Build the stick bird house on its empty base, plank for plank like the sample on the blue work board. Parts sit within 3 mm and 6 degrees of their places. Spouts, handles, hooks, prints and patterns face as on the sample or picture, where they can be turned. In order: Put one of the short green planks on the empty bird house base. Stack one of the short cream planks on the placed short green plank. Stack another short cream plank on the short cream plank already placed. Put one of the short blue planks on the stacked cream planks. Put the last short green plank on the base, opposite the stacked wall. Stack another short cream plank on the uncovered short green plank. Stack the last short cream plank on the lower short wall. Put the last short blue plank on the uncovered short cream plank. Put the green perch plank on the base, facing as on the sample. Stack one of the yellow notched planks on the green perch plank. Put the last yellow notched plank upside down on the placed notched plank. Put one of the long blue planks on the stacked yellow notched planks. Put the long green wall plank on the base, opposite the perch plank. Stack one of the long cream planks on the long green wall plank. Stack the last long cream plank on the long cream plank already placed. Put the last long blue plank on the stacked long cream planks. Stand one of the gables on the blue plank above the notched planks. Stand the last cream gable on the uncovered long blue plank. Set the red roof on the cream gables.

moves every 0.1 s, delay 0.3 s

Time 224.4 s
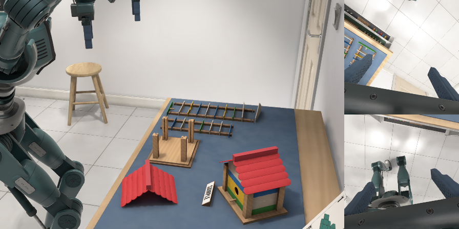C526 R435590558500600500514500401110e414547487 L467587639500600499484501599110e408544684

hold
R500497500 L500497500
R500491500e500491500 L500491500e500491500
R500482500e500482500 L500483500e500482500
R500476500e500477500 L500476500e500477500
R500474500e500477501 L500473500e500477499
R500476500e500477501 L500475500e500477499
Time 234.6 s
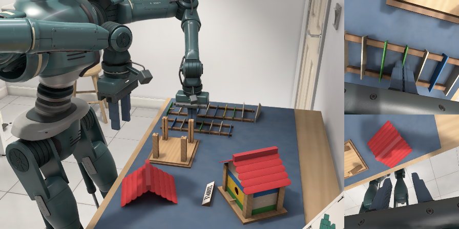C526 R468615463500600500459500409040e409546419 L518669561501600500403501524001e515574625

L500479500500497500500
L499477500500492500500
L500476500500486500500
L500477500500483501500
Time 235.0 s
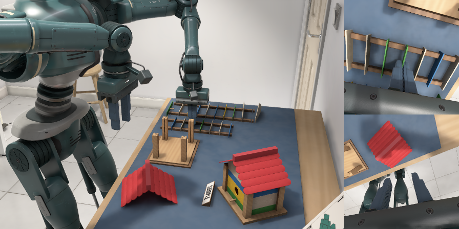C526 R468615463500600500459500409040e409546419 L518663561501600499402501522001e514571627

L500478500500482501500
L500479499500482500500e498488502
L498480498500482500500e498489502
L497482496500482500500e499492500
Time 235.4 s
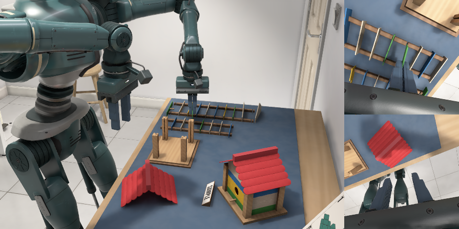C526 R468615463500600500459500409040e409546419 L518652561500600499400500499001e512568630

L497485495500482500500
L496487492500482500500
L495489490500482500500
L494491487500482500500
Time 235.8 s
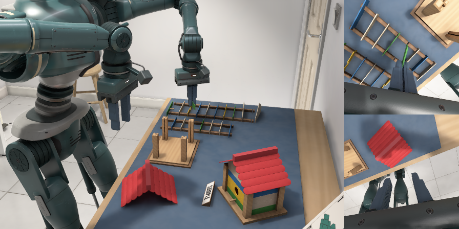C526 R468615463500600500459500409040e409546419 L517645559501600499404500472001e512564630

L493493486500482501500
L492495484500481501500
L491497482500482500500
L490499481500482500500e507495480
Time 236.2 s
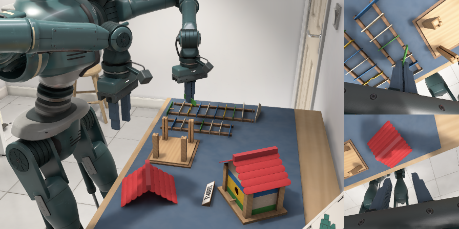C526 R468615463500600500459500409040e409546419 L515641554500600500415500448001e513562625

L489500480500482500500e507496479
L489500480499482500500e506497478
L490500480499482500500
L490500480500482500500
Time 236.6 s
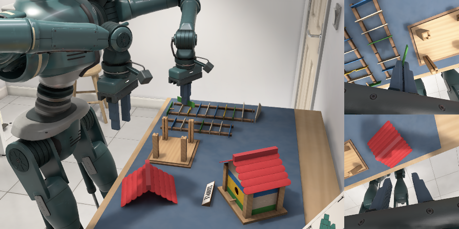C526 R468615463500600500459500409040e409546419 L510640546500600500432500427001e516561617

L490500479500481500500
L491502481499481500500
L492506486499482500500
L495509491500486500500
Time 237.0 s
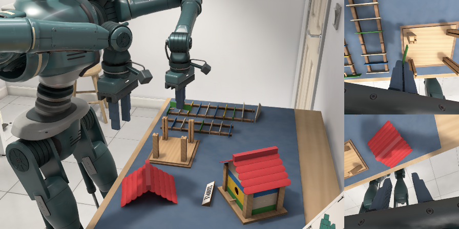C526 R468615463500600500459500409040e409546419 L506640538500600500454500411001e518560607

L498509496500492500500
L500507499
L500504500500499500500
hold
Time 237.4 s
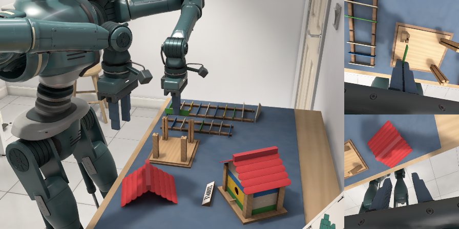C526 R468615463500600500459500409040e409546419 L503643533500600500473500404001e519562602

hold
hold
L502501502500499501500
L504502503500498501500
hold
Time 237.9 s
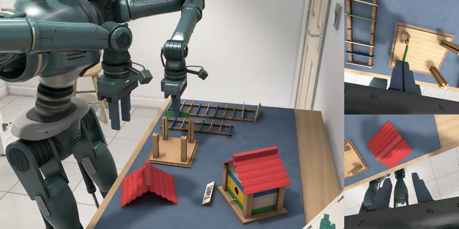C526 R468615463500600500459500409040e409546419 L503644533500600500474500403001e520563601

L501501501
hold
hold
L501502500
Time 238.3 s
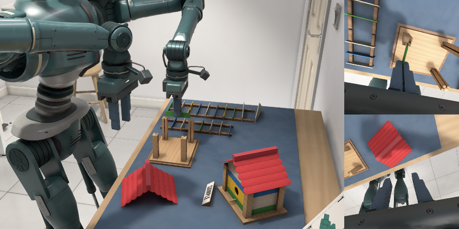C526 R468615463500600500459500409040e409546419 L505645534499600500476500403001e519563603

L501504499
L500507499
L500508499
L500513500
L500519500500500501500e501507495
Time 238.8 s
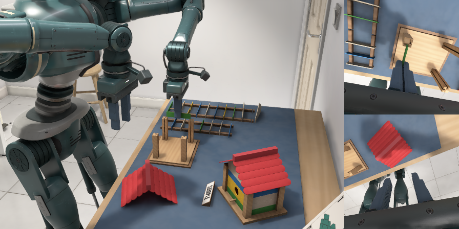C526 R468615463500600500459500409040e409546419 L505646534499600500476500403001e520564602

L500521500
L500520500
L500520500
L500521500
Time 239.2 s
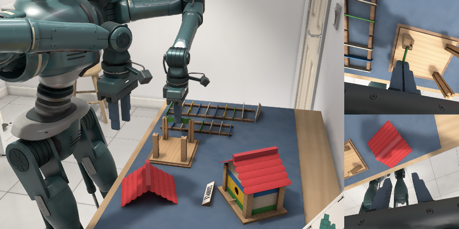C526 R468615463500600500459500409040e409547419 L505652534499600500476500403001e520567600

L500521500
L500518500
L500514500
L500509500
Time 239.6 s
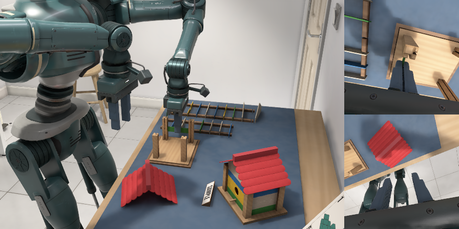C526 R468615463500600500459500409040e409547419 L505661534499600500476500403001e520572599

L500504499
L500501499
L500500500
hold
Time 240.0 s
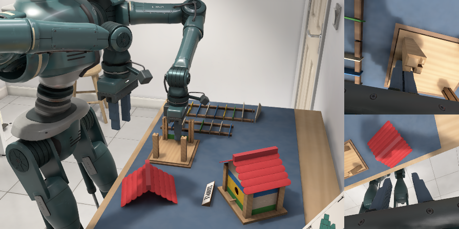C526 R468615463500600500459500409040e409547419 L505666534499600500476500403001e520575598

L500500500500500500515
hold
hold
hold
L500499500
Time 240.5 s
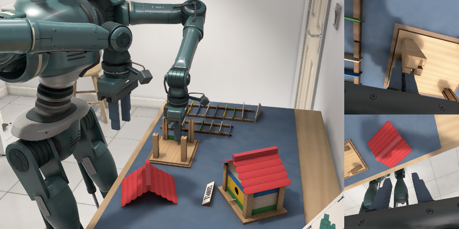C526 R468615463500600500459500409040e409547419 L505666534499600500476500403012e520575598

L500492500
L500483500
L500470500
L500461501e498475507
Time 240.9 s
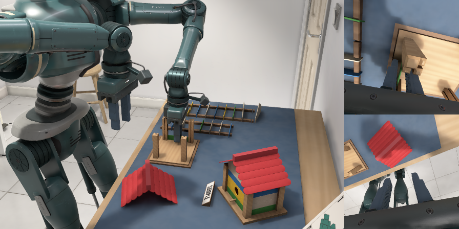C526 R468615463500600500459500409040e409547419 L505665534499600500476500403016e520574598

L500456502
L498459504500501500511
L497472508500506500500
L496485511501512500500
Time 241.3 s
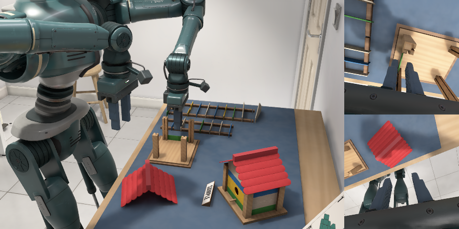C526 R468615463500600500459500409040e409547419 L505650534499600500476500403016e520565601

L495495514501516500500
L494499516500518500500
L494502518500519500500
L494503518500519500500
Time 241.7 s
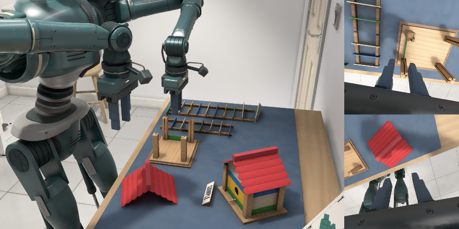C526 R468615463500600500459500409040e409547419 L503642538499600500461500408027e518561607

L494504518500519500500
L493504518500519500500e496499516
L493504519500520500500
L493504519500519500500
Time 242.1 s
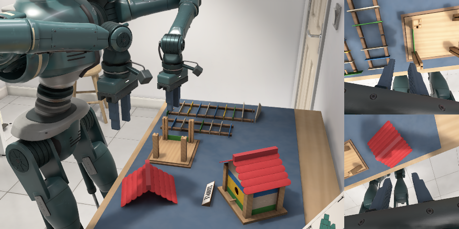C526 R468615463500600500459500409040e409547419 L500643546499600500437500422027e517562615

L493504519501519500500
L493504518501519500500
L494504517500519500500
L494505517500519500500
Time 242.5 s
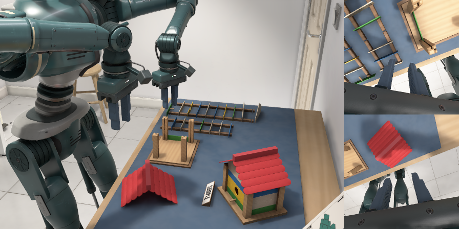C526 R468615463500600500459500409040e409546419 L497644554499600500417500444027e515562622

L495507515500519499500
L495509513500519500500e495500510
L496510511500520500500e496501507
L497511508500519500500e497509508
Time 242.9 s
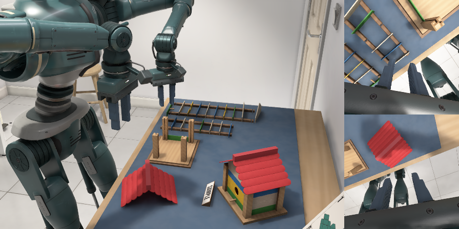C526 R468615463500600500459500409040e409546419 L495646561500600500405500469027e512564629

L497514507500519500500e497517508
L498516505500519500500
L499518503500519500500
L500519501500518500500e501516498
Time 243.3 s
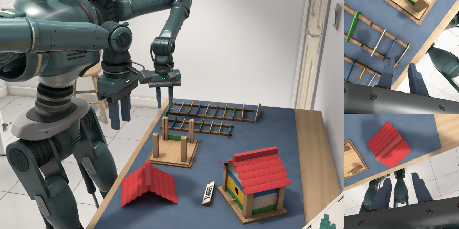C526 R468615463500600500459500409040e409546419 L493652565500600500400500497027e511567632

L500518500500514500500e502516499
L500515500500508500500e501511497
L500509500500504500500
hold
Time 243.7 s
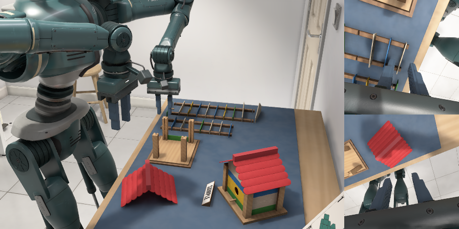C526 R468615463500600500459500409040e409546419 L493659566500600500403500523027e511573632

hold
hold
L500504501500498499493
L501508503500497499500
L501512503
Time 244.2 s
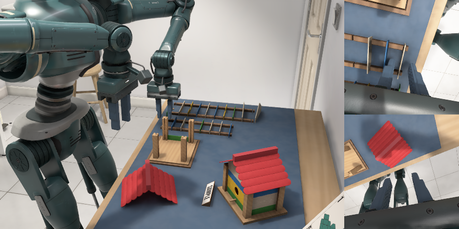C526 R468615463500600500459500409040e409546419 L493662566500600500404500527027e511574632

L501513501500499500500
L500511499
L500508500e499509499
hold
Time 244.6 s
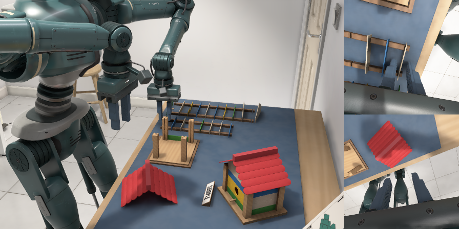C526 R468615463500600500459500409040e409546419 L493665567500600500403500524020e511577631

L500501500
hold
L500500500500500500480
L500500500
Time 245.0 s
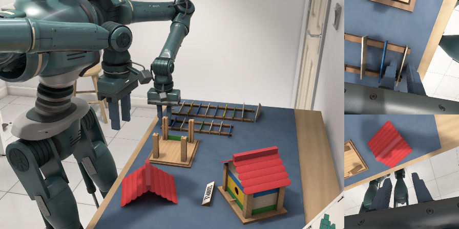C526 R468615463500600500459500409040e409546419 L493668567500600500403500524020e511579631

hold
hold
hold
hold
